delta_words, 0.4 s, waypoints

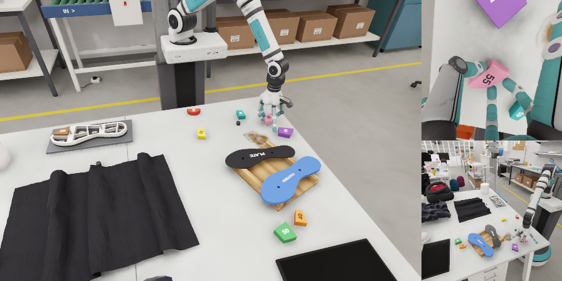R 285 729 1009, 0 100 0, -97 0 25, 36, tips 0 -27 147, 113 -37 129, 16 22 147, -14 20 147, -113 -36 129. Base. Camera 765, 1 66 75, 100 -2 0

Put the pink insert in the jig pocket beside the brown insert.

R left 43 up 62 near 8 ccw 5 close 4t500501499i500500500m497495500r500499499l500500500
